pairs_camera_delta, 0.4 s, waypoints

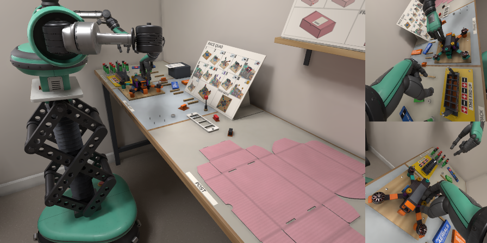R -198 -248 1331, 1 88 47, -61 -37 70, 12, tips 15 33 125, 24 62 126, 6 59 126, -10 40 66, -22 39 59. L -359 -438 1490, 1 88 47, -92 -17 35, 21, tips 15 -22 125, 15 -72 125, 6 -44 75, -10 -40 66, -21 -39 60. Base. Camera 494, -1 -88 -47

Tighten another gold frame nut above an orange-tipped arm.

R: position x=+1 y=+2 z=+1 rotation rx=+0.0 ry=-0.4 rz=-0.3 grip=-12 thumb thumb_x=+2 thumb_y=+23 thumb_z=-8 index index_x=-2 index_y=-13 index_z=-4 middle middle_x=-1 middle_y=-12 middle_z=-5 ring ring_x=+0 ring_y=+0 ring_z=-3 little little_x=+1 little_y=+0 little_z=-2 | L: grip=-1 thumb thumb_x=+0 thumb_y=+0 thumb_z=+0 index index_x=+0 index_y=+0 index_z=+0 middle middle_x=-1 middle_y=+0 middle_z=+1 ring ring_x=+0 ring_y=+0 ring_z=+0 little little_x=+0 little_y=+0 little_z=+0 | base forward=+0 left=+0 turn_left=+0.0
